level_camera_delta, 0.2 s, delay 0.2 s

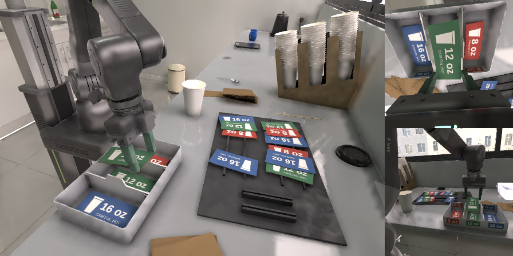R -101 338 387, 16 99 -5, 35 -1 94, 62. Base. Camera 448, 2 55 83, 100 -4 0

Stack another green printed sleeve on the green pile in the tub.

R496535497500500501498 B500500500
